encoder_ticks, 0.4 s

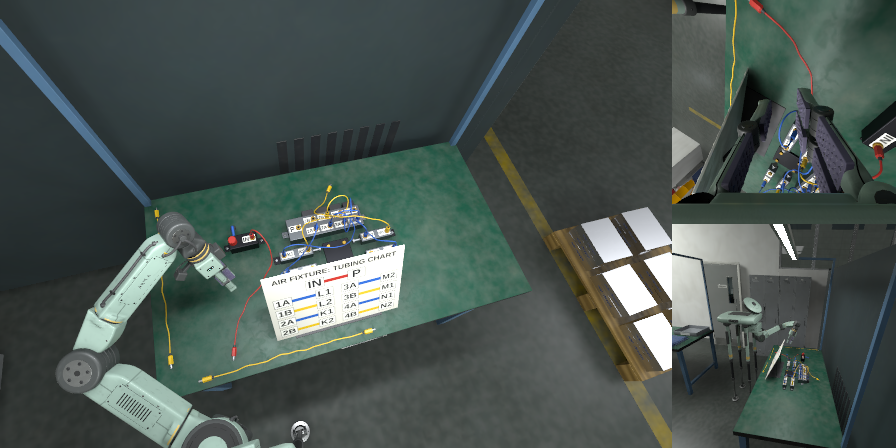R joints -49 104 68 97 -133 -106 7, 624 -77 198, -33 -26 -91, 87 30 -40, 27. Torso joints 596. Base. Camera 294 -223 1189, 39 -19 -90, -28 -96 8
1492,3231,2825,3153,532,839,2133,27,596,0,0,2048

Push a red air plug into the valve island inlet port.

1457,3217,2807,3220,513,836,2306,27,596,0,0,2048
